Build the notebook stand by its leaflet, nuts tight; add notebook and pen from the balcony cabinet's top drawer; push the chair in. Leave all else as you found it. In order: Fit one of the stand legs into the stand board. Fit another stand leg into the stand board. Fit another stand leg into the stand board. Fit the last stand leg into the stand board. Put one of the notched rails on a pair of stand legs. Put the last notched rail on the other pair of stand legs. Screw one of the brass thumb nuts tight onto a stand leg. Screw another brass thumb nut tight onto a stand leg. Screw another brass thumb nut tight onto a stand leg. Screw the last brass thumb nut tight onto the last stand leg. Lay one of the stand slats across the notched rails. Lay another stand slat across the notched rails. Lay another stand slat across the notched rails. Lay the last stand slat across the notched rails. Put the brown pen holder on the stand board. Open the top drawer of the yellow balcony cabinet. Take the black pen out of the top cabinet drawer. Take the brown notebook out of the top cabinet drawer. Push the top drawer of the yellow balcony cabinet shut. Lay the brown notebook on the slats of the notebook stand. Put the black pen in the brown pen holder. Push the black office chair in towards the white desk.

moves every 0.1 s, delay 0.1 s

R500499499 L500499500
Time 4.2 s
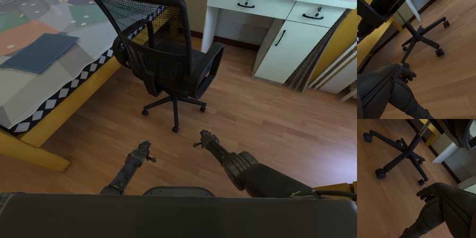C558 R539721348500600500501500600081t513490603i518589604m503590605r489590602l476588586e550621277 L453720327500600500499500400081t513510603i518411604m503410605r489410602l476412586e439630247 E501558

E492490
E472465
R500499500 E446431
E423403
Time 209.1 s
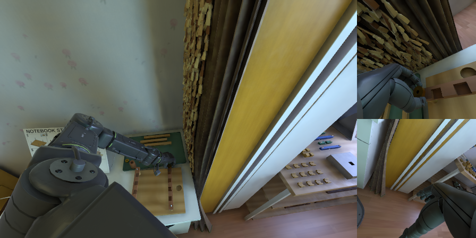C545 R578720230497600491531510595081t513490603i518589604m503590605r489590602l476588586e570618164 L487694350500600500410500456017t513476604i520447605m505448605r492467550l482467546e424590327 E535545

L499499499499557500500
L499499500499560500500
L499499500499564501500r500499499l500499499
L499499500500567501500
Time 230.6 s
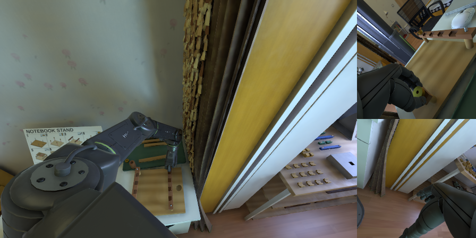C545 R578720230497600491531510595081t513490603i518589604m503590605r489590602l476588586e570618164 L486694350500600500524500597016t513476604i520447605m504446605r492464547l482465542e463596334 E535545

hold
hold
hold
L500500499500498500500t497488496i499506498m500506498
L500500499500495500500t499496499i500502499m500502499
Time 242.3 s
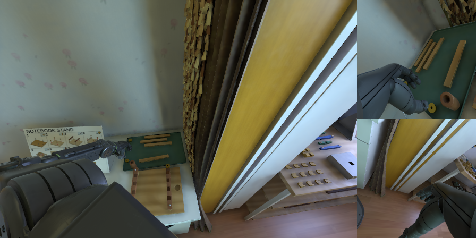C545 R578720231497600491531510595081t513490603i518589604m503590605r489590602l476588586e571617164 L422687367501600499474499403034t513484605i520437606m505437605r492466555l482467550e398597289 E535545

L490528503501487501500
L497524501
hold
L501505500
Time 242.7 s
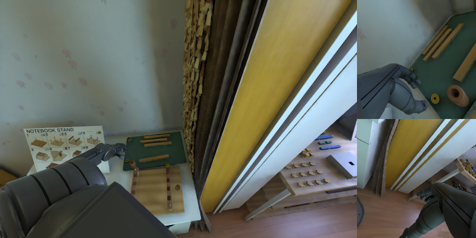C545 R578720231497600491531510595081t513490603i518589604m503590605r489590602l476588586e571617164 L417694368500600500493500400034t513484605i520437606m505437605r492466555l482467550e404607285 E535545

hold
hold
hold
hold
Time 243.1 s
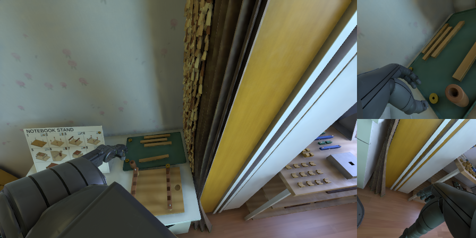C545 R578720231497600491531510595081t513490603i518589604m503590605r489590602l476588586e571617164 L417695368500600500493500400034t513484605i520437606m505437605r492466555l482467550e405608285 E535545

L501500501
hold
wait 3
L501511499
L501524499
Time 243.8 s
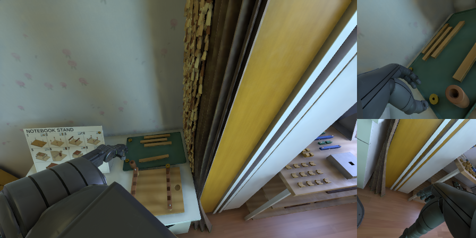C545 R578720231497600491531510595081t513490603i518589604m503590605r489590602l476588586e571617164 L417695368500600500493500400034t513484605i520437606m505437605r492466555l482467550e405608285 E535545

L501535499
L501539500500501500500
L501534500
L500526500500500500500
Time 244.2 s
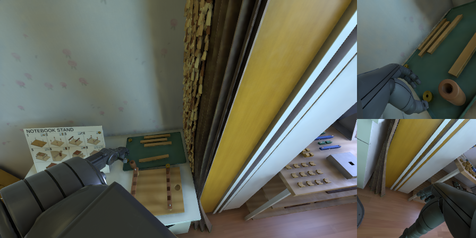C545 R578720231497600491531510595081t513490603i518589604m503590605r489590602l476588586e571617164 L417704368500600500493500400034t513484605i520437606m505437605r492466555l482467550e410612289 E535545

L498515500
hold
hold
hold
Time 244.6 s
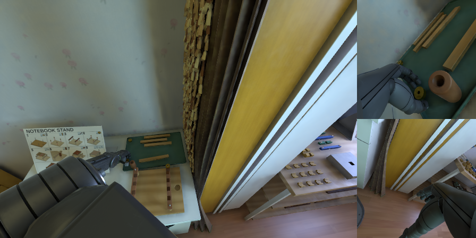C545 R578720230497600491531510595081t513490603i518589604m503590605r489590602l476588586e571617164 L417711368500600500493500400034t513484605i520437606m505437605r492466555l482467550e414612295 E535545

hold
hold
Lt500494500i500506500m500505500
hold
Lt500494500i500506500m500505500
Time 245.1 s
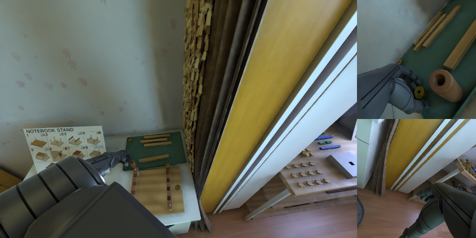C545 R578720231497600491531510595081t513490603i518589604m503590605r489590602l476588586e571617164 L417711368500600500493500400029t513482605i520440606m505439605r492466555l482467550e414612296 E535545

Lt500495500i500507500m500505500
Lt500495500i500506500m500505500
Lt500500499m500505500
Lt500500499i499501499m500505500
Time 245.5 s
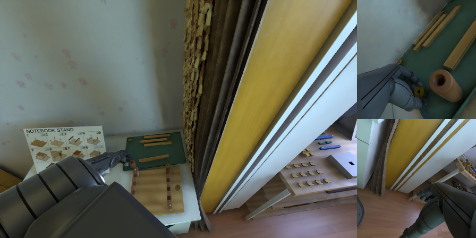C545 R578720231497600491531510595081t513490603i518589604m503590605r489590602l476588586e571617164 L417711368500600500493500400020t513478605i521445606m505445605r492466555l482467550e414612296 E535545

Lt500493498i499505498m500501499
Lt501485496i499507498m500502498r500500498l501500498
Lt502481495i499509498m499504498
Lt502485496i499508498r500500497
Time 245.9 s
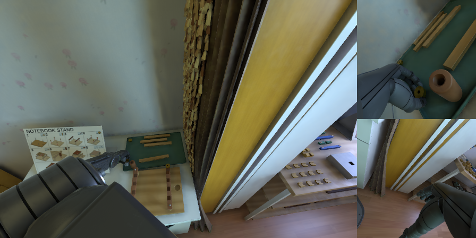C545 R578720231497600491531510595081t513490603i518589604m503590605r489590602l476588586e571617164 L417711368500600500493500400018t512477604i521446606m506446605r492466555l482467549e414612296 E535545

Lt502487497l500500498
Li498509497m500505498r500500498
Lr500500498l500500498
hold
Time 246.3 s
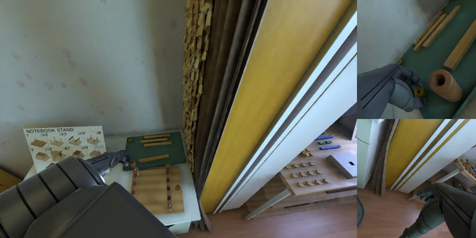C545 R578720231497600491531510595081t513490603i518589604m503590605r489590602l476588586e571617164 L417711368500600500493500400017t512476604i521446606m505446605r492466552l482467547e414612296 E535545

Lr500500498l500499498
hold
L501492499r500500498l500499498
L501480499
